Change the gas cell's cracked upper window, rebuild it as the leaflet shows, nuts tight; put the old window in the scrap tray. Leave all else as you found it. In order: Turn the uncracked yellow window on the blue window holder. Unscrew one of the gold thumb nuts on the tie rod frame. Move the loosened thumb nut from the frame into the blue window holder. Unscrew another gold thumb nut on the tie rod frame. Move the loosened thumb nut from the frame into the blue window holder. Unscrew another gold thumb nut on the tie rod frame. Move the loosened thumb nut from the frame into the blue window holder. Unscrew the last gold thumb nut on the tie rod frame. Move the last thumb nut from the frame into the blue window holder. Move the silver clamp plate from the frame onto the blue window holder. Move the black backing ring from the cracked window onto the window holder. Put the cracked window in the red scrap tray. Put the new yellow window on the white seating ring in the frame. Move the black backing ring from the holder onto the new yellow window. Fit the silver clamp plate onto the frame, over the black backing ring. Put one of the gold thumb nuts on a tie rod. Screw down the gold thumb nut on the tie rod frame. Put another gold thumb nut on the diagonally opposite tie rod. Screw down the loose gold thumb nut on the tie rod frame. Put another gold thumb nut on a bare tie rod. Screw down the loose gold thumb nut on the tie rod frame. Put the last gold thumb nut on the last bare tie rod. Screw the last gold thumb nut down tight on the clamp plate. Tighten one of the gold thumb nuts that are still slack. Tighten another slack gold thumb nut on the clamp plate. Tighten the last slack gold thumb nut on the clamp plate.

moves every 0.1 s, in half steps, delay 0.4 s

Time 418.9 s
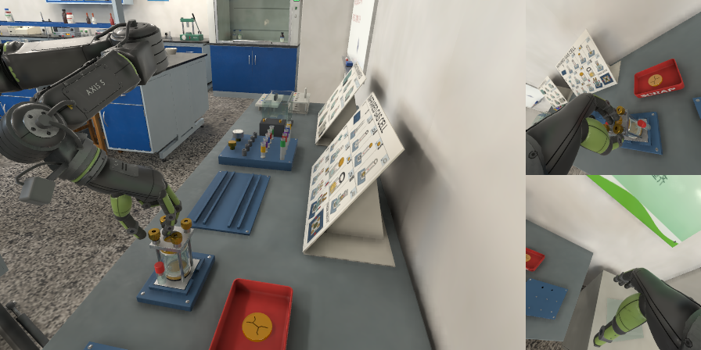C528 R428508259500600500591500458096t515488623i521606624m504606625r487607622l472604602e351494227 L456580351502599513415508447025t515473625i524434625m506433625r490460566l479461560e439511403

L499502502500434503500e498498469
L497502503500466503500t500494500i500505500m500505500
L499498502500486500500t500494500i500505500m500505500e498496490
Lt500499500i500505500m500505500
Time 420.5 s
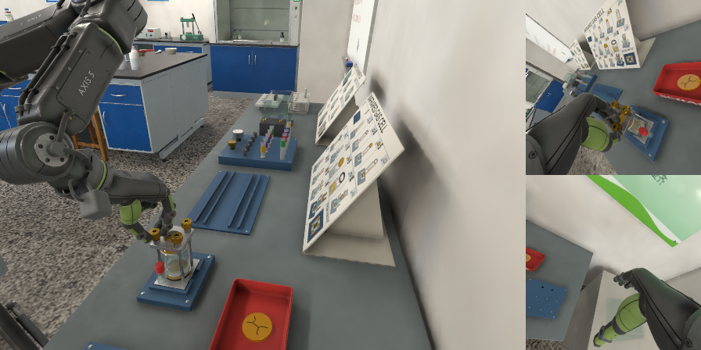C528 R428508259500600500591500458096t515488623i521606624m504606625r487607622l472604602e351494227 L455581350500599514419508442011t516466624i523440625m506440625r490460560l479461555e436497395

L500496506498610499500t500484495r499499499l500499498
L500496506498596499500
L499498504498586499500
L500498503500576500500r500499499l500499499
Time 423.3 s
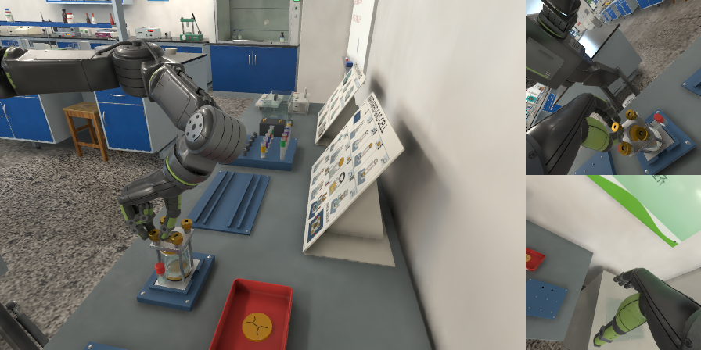C528 R428508259500600500591500458096t515488623i521606624m504606625r487607622l472604602e351494227 L456581351489599491596509473015t516468624i524438625m505438625r490457556l478458550e441523402

Lm501499500r500501504l501502505
Lt499502501i499499500r500502507l501503505
L499498502l501501506
Lr500501504
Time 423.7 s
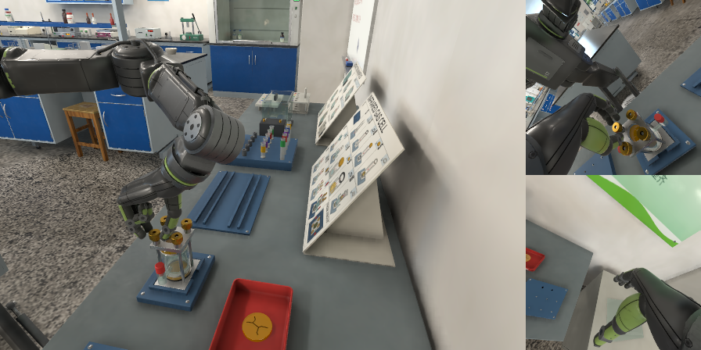C528 R428508259500600500591500458096t515488623i521606624m504606625r487607622l472604602e351494227 L456580350489599491596509473022t516471624i524434625m505435625r490458557l478458551e441523402

hold
Ll500500501
hold
L497496503500484500500t500502500
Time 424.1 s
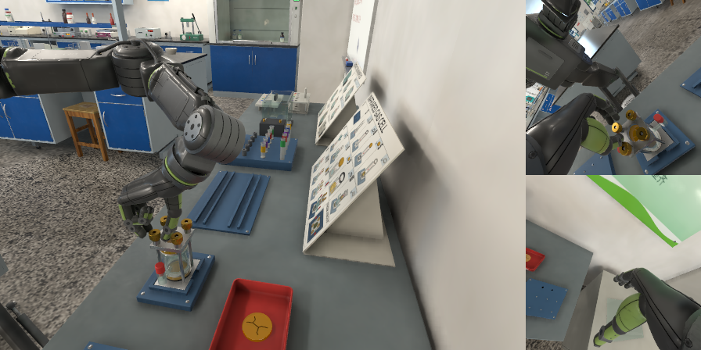C528 R428508259500600500591500458096t515488623i521606624m504606625r487607622l472604602e351494227 L456580351489599492596509473024t515472624i524433625m506434625r490460563l479461557e441523402

L497494503500460500500e495498530
L498492506500430500500
L496492505500406500500e477496588
L495494506499392502500r500500501e468496602
L495494503497388500500t500499500l500500501e457496608
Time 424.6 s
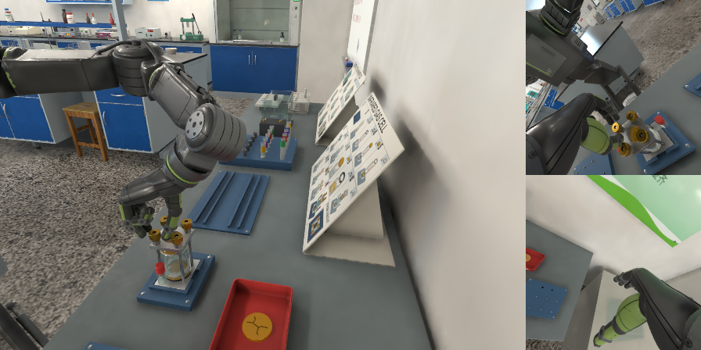C528 R428508259500600500591500458096t515488623i521606624m504606625r487607622l472604602e351494227 L456580351490599490599509487024t515473624i523433625m506434625r490460565l479461558e440523405

L493496502498388499500
L494494500498388499500
L496498499497400500500
L495496496498416499500e461484548
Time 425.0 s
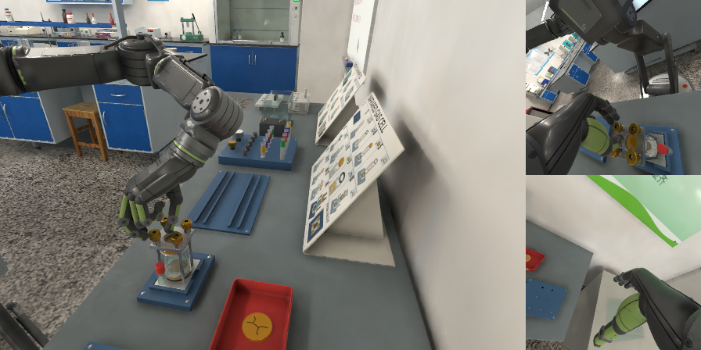C528 R428508259500600500591500458096t515488623i521606624m504606625r487607622l472604602e351494227 L456580352498599487586509550025t515474624i523433625m506434625r490460565l479461558e436522420

L494498498500428500500t501501500
L493498499498434499500
L496498499498438499500
L496496499500442500500e495488503
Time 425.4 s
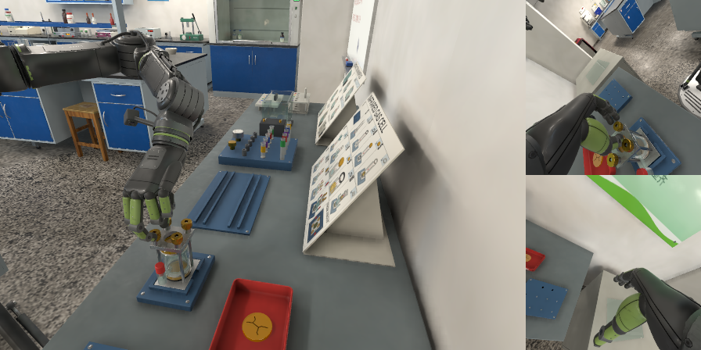C528 R428508259500600500591500458096t515488623i521606624m504606625r487607622l472604602e351494227 L456579352509599490520508598023t514472624i523433625m506434625r490460566l478461559e422520442

L494496498500444500500
L495498496500440500500
L497498497500434500500e517494480
L498496496498432499500
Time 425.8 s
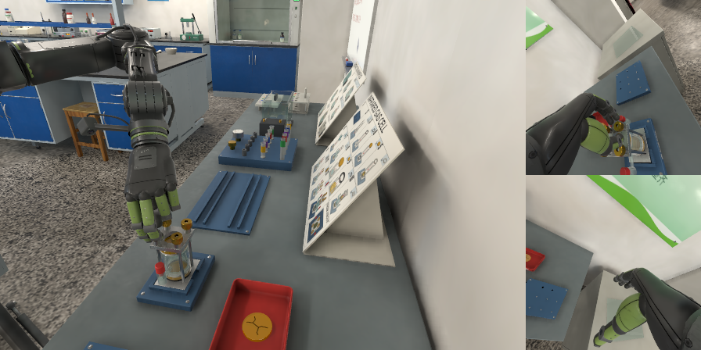C528 R428508259500600500591500458096t515488623i521606624m504606625r487607622l472604602e351494227 L456580352512599495473508596025t515473624i523433625m506434625r490460566l478461559e418518446

L500496494498426499500
L498498496500412500500e554488425
L500498494501398498500
L500498494501390498500e566484372
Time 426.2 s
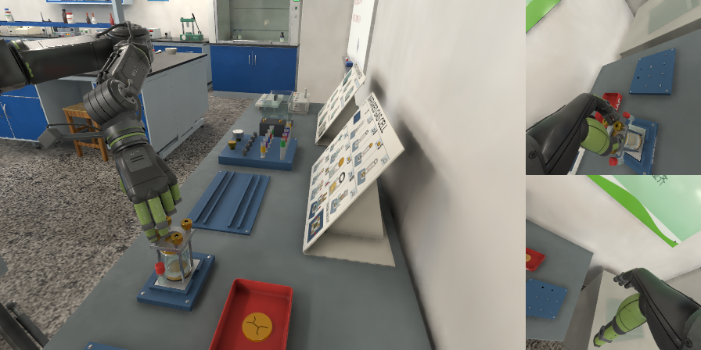C528 R428508259500600500591500458096t515488623i521606624m504606625r487607622l472604602e351494227 L455580352513599502432508573025t515473624i523433625m506434625r490460566l478461559e421517443

L500498494500388500500
L500498497502388501500e538490374
L497500500503388503500e521464378
L497500500504388501500e507446385
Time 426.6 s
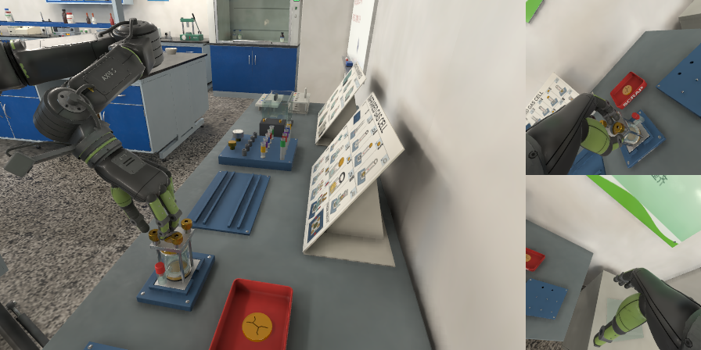C528 R428508259500600500591500458096t515488623i521606624m504606625r487607622l472604602e351494227 L456580351509599509401508509025t515473624i523433625m506434625r490460566l478461559e434515423

L500500500503388500500e495444395
L502500501502388501500e494468418
L502502501500398503500t500496500i500505500m500505500e496490444
L499502502499430502500
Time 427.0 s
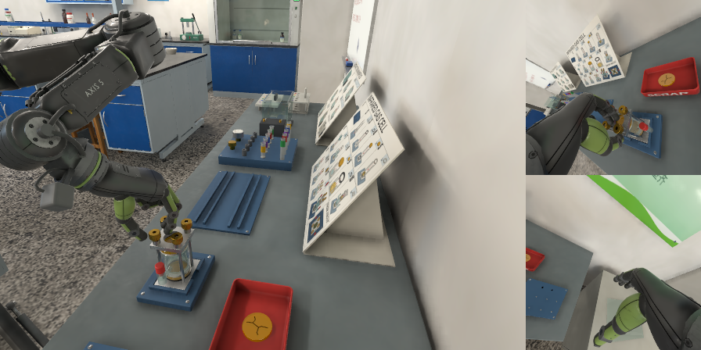C528 R428508259500600500591500458096t515488623i521606624m504606625r487607622l472604602e351494227 L456580351500599513420508440025t515473624i523433625m506434625r490460566l478461559e439511404

L499500502500462500500t500496500i500505500m500505500
L497500503t500496500i500505500m500505500
Lt500496500i500505500m500505500
L497498500500500500500t500499500i500501500m500501500
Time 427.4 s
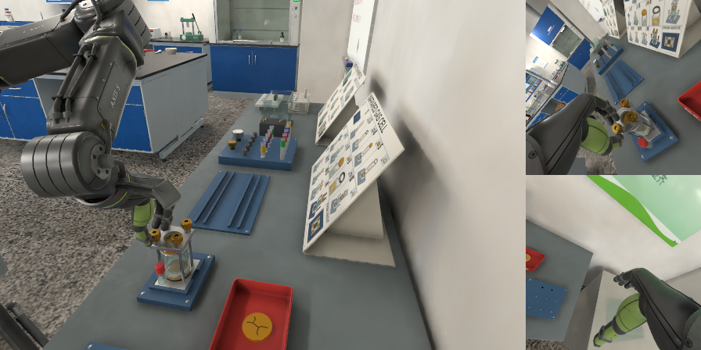C528 R428508258500600500591500458096t515488623i521606624m504606625r487607622l472604602e351494227 L456581350490599510489509401019t515471624i523437625m506437625r490460566l478461559e439504386

Lt500493498i500502499m500502498r500500499l500500499
L499500502500508500500t501486495i499505497m499505496r500500497l501500497
L497498500500534500500t501484494i499507497m499508496
L497498500498564499500r500500497
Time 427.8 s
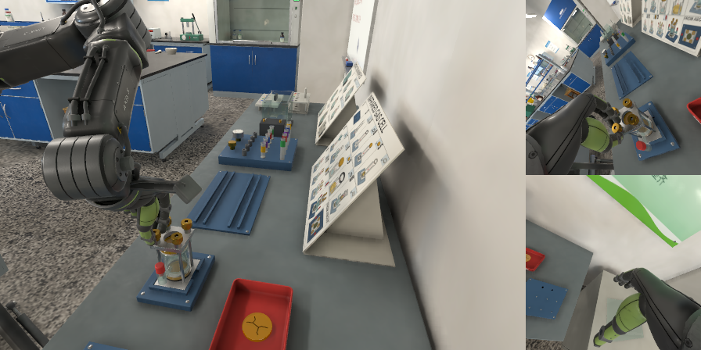C528 R428508259500600500591500458096t515488623i521606624m504606625r487607622l472604602e351494226 L456581351489599509495509401014t515469625i524441626m507441626r490460566l478461559e439505385

L496498502498590499500t501485495i498508497m500508497r500500497l500500498e492470525
L497496503500608500500l500500498
L497496503500614500500r500500497l500499498
L495498503500616500500e494498590
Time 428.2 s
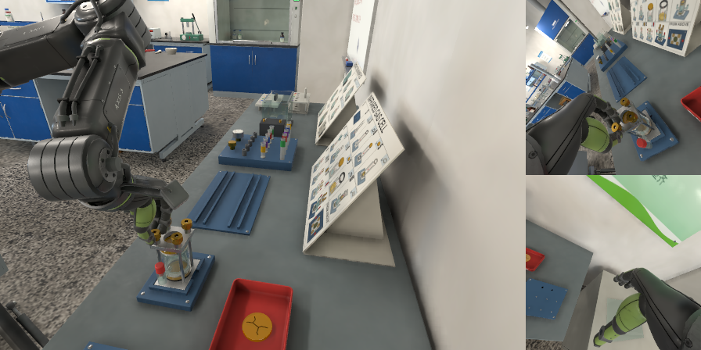C528 R428508259500600500591500458096t515488623i521606624m504606625r487607622l472604602e351494226 L456581350492599512470509405011t516466623i524441625m506441624r490460563l479461556e439503387

L495498503500616500500r500499497l500499498e495538625
L496498505498614499500e482554643
L499498507498614499500
L499496507498612499500t499485495r499499499l500499498
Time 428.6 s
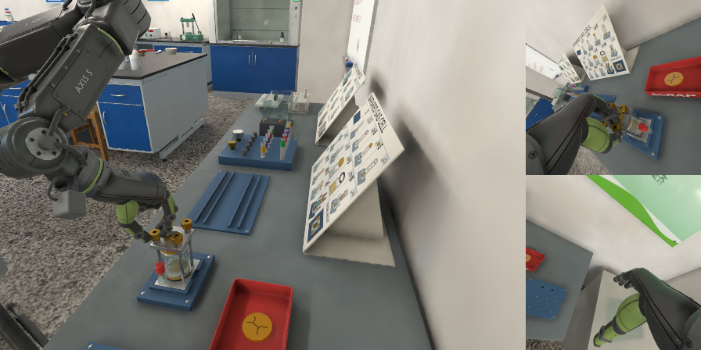C528 R428508259501600500591500458096t515488623i521606624m504606625r487607622l472604602e351494227 L455581351503599514409508459011t516467624i523441625m506442625r490460559l479460554e436499401

L499496504498600499500
L499498504500586500500e452512574
L500498503499576502500r500499499
L500498503499560502500
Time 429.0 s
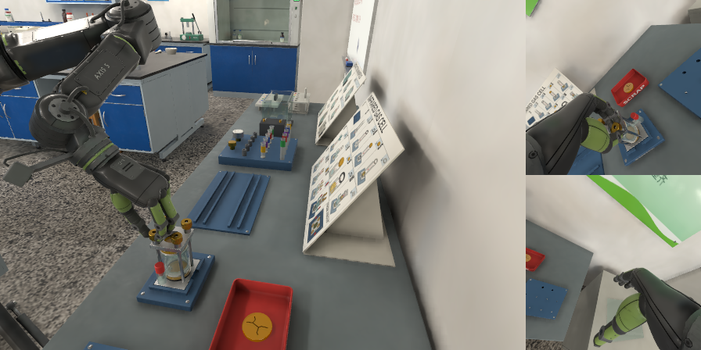C528 R428508259500600500591500458096t515488623i521606624m504606625r487607622l472604602e351494227 L455581351511599508406508533011t517467624i523441625m506442624r490459557l479459552e432506423

L500498503499548502500
L502498504499546502500
L503496503500544500500e499498502
L502496501498544499500t498486495r500499500e502522504
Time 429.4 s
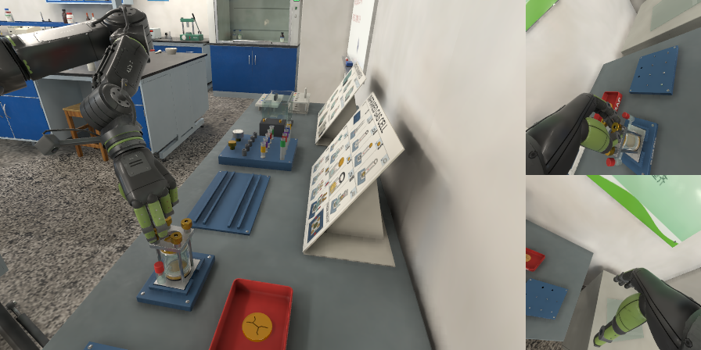C528 R428508259500600500591500458096t515488623i521606624m504606625r487607622l472604602e351494227 L455581351514599500444508583011t516467624i523441625m506442625r490458556l478458551e421509441

L502498501500548500500e506540505
L502498501500552500500
L502498501499554502500e515542492
L502498501499556502500
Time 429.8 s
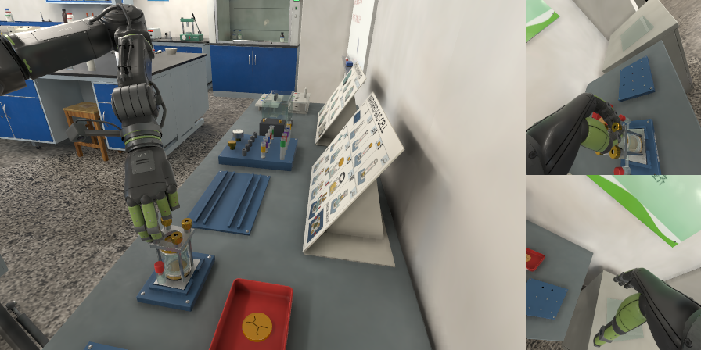C528 R428508259500600500591500458096t515488623i521606624m504606625r487607622l472604602e351494227 L456581351512599494480508598011t516467624i523440625m506442625r490458556l478458551e419510443

L502498501500574500500e532542467
L502498501500596500500
L500498500502610501500
L503498497500616500500e559506392
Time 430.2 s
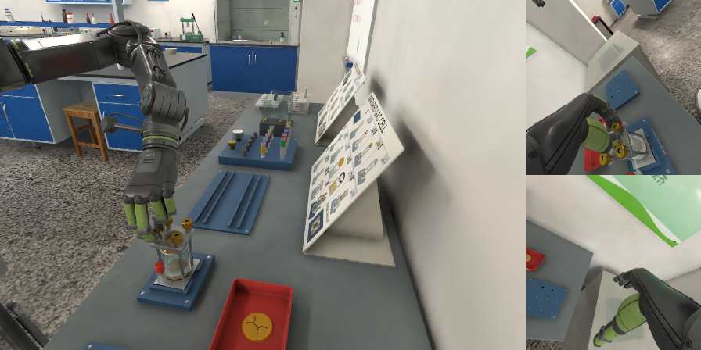C528 R428508259500600500591500458096t515488623i521606624m504606625r487607622l472604602e351494227 L456581351509599490514509599011t516467623i523440625m506441625r490457556l478458551e421516443

L501498496502618501500
L500498497502618501500e542498378
L498498499502602501500e530488389
L498498499503582500500t498488496i499507498m500507497
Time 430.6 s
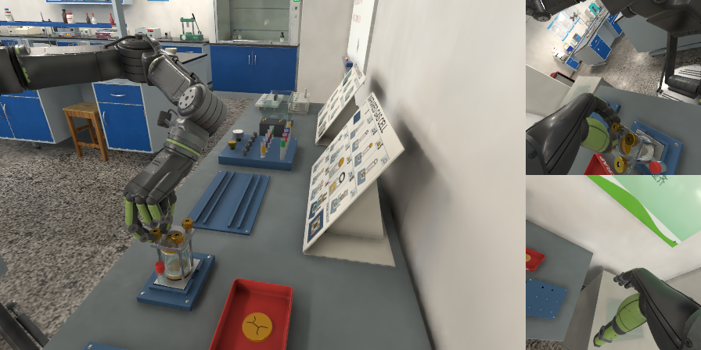C528 R428508259500600500591500458096t515488623i521606624m504606625r487607622l472604602e351494227 L456581351500599485583509555011t515466623i523440625m506441625r490457556l478458551e433523425

L497496500503554500500t499494499i500503499m500503499
L498496499501524498500t500501500i500499500m500499500
Lt500502500i500497500m500497500
L499496502503502500500t500504500i500496500m500496500
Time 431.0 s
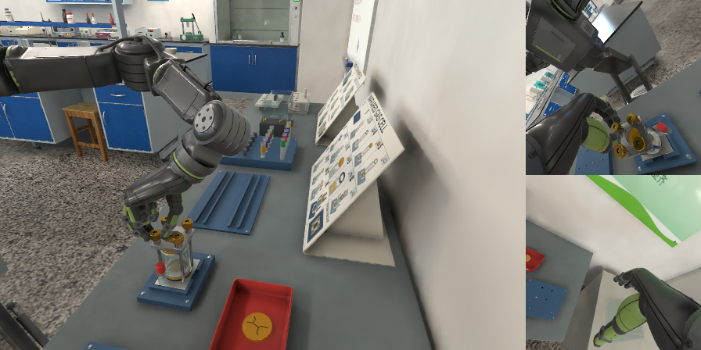C528 R428509259500600500591500458096t515488623i521606624m504606625r487607622l472604602e351495227 L456581351489599489598509484011t515466623i523440625m506441625r490457556l478458551e440522404

hold
Li500498500
Lm500497500r500501502l500501502
Lt500501500i500499500r500502503l500501504
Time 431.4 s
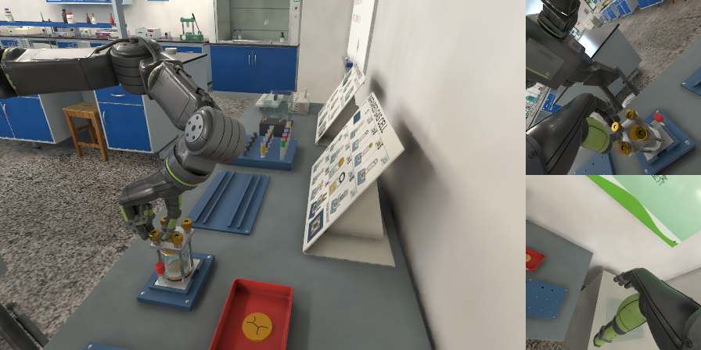C528 R428508259500600500591500458096t515488623i521606624m504606625r487607622l472604602e351494227 L456581351489599491596509473015t515468624i523438625m506439625r490457556l478458551e441522402

Lr500502503
L496498499t500502500i500499500r500502503
Lr500500502l500500502
Lr500500502
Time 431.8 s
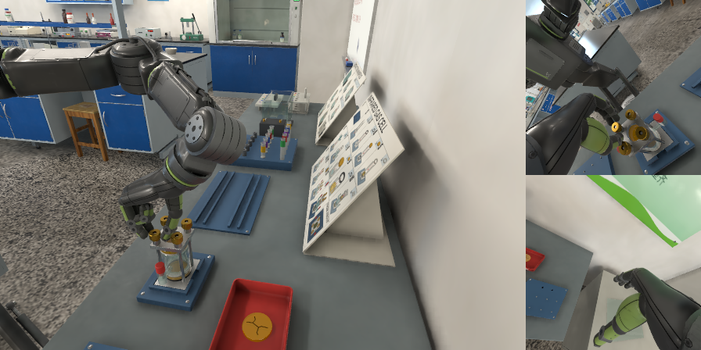C528 R428508259500600500591500458096t515488623i521606624m504606625r487607622l472604602e351494227 L456581351488599492596509473021t515471624i523435625m506435625r490458558l478459553e441522401

hold
Lr500500501l501501500
L499498502500492500500t499501501r500500501l501501500
L497494503500472500500
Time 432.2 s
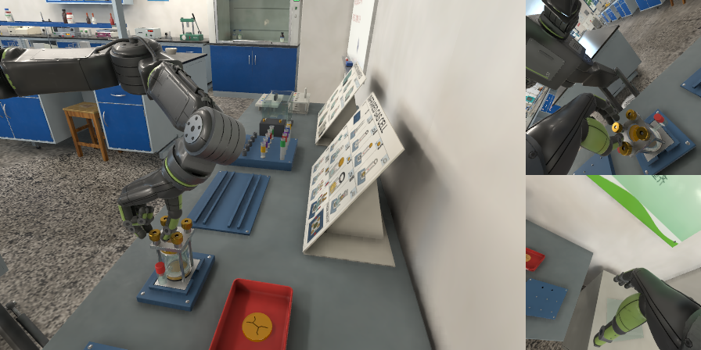C528 R428508259500600500591500458096t515488623i521606624m504606625r487607622l472604602e351494227 L456581351488599492596509473023t516472624i523434625m506434625r490459561l478459556e441522401

L496492505500446500500e493496544
L498492506498418499500r500500501l500500501e483496578
L498492506498398499500i500499500r500500502l500500502e473496598
L495496506500388500500e460500611
L495496503500386500500m500499500r500500502l500500502e451500608
